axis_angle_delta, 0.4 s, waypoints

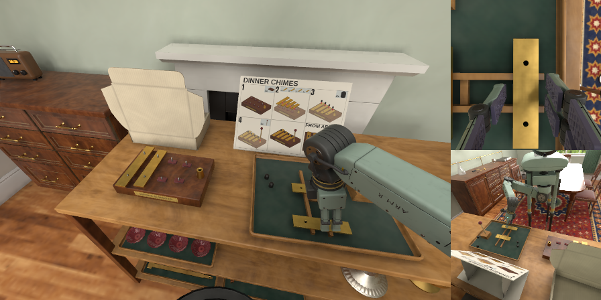R 471 -320 67, -9 -30 -95, -96 28 0, 46. Base. Camera 240 -11 533, 75 -10 -65, -13 -99 0

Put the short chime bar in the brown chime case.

position: 0.0 0.1 -3.1; rotation: -0.94 -0.03 0.33 0.2
base: -0.1 0.0 0.0
